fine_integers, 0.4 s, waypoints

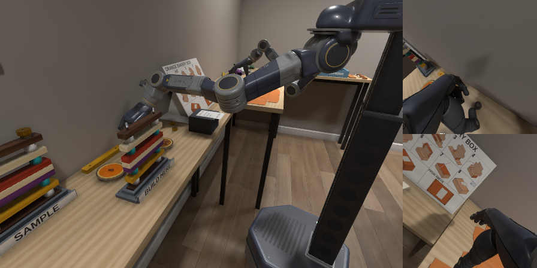R 581 -266 145, 6 0 -100, 93 35 6, 96, tips 15 -12 123, 21 106 124, 4 106 125, -13 107 122, -28 104 102. L 662 496 34, 17 -5 -98, -25 -97 0, 17, tips 17 -24 107, 17 -70 107, 6 -43 74, -10 -40 66, -21 -39 60. Base. Camera 0 954 412, 52 -73 -44, -81 -59 2
58099,-26641,14486,17625,25395,613,9600,1497,-1208,12305,2111,10570,12422,396,10636,12531,-1254,10673,12161,-2814,10438,10221,66172,49646,3412,30796,-3848,2690,1706,1719,-2441,10663,1703,-6964,10750,605,-4329,7398,-1009,-4028,6610,-2131,-3881,5972,0,0,0

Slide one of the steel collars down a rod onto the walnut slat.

58127,-26644,14476,17629,25401,611,9600,1492,-1200,12307,2112,10562,12425,393,10631,12533,-1256,10666,12164,-2815,10434,10224,66742,49348,-599,30793,-3856,2676,1737,1683,-2389,10624,1679,-6989,10765,602,-4334,7320,-1017,-4027,6610,-2069,-3871,5935,1,7,-3
